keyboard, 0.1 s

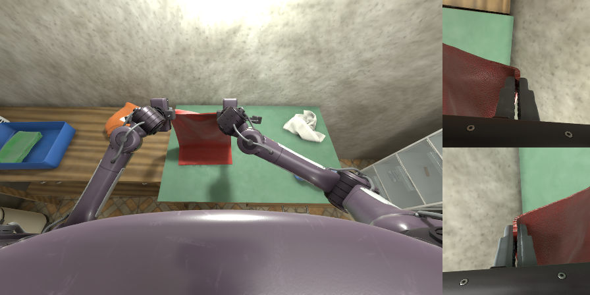R 30 505 456, 0 64 76, 0 76 -64, 3. L -208 504 457, 0 65 76, 0 -76 65, 3. Base. Head 0 60. Camera 779, 0 87 50, 100 0 0

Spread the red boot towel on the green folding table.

R> f7 w7 x3 L> f6 w8 x3
